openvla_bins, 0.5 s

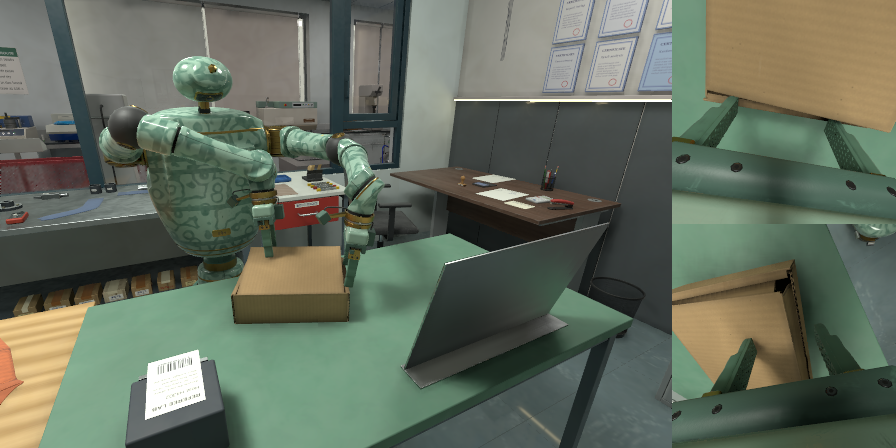R -171 64 885, 9 98 20, -6 -19 98, 67. L 30 114 823, -16 93 33, -1 -34 94, 99. Base. Camera 475, 1 -94 -34

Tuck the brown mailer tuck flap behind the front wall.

128 142 140 135 128 129 184 128 128 128 128 128 128 231 128 128 128
